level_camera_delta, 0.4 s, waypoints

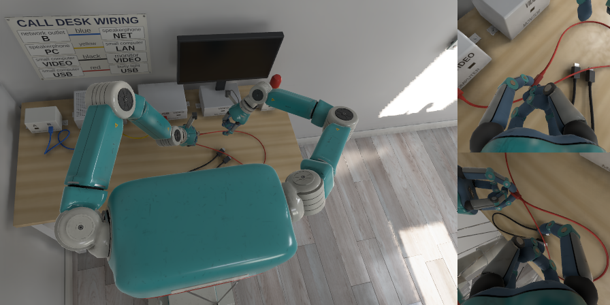R 145 1074 637, -49 84 -24, 87 48 -10, 0, tips 0 13 106, 22 0 123, 0 -15 78, -21 0 123. L 32 1120 624, 43 76 48, 87 -50 1, 0, tips 0 -13 105, 9 0 123, 0 15 78, -8 0 122. Base. Camera 1196, 13 89 44, 99 -15 0

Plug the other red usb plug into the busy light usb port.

R492501498t500503496i500500500m500498501r499500500 L497494489533506507500t500497497i493498497m500501501r507499496 B500500500
